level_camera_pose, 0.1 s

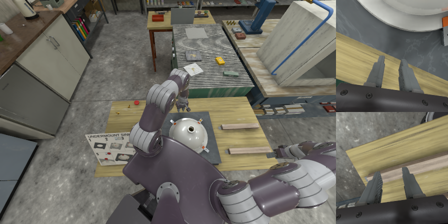R 689 787 112, 0 100 0, -100 0 8, 42. L 111 850 504, 0 100 0, -95 0 -31, 31. Base. Head 34 60. Camera 941, 0 87 49, 100 0 0
R672697278500600500400500508042 L528713376500600500405500469031 B500500500 E500500

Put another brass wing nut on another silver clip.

R672697278500600500400500491042 L523713379500600500411500454031
